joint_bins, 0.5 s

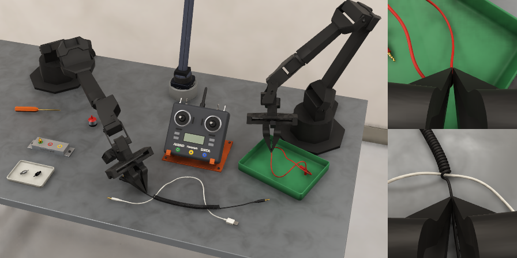R joints 49 59 42 12 46 155, 492 76 12, 25 52 -82, 92 -39 3, 1. L joints 53 -27 156 -32 48 -93, 229 382 48, 39 15 -91, 25 -97 -5, 1. Camera 1545 668 1233, -71 -29 -64, -36 93 -2

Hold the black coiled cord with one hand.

128 128 128 128 128 128 0 145 139 143 120 114 157 80
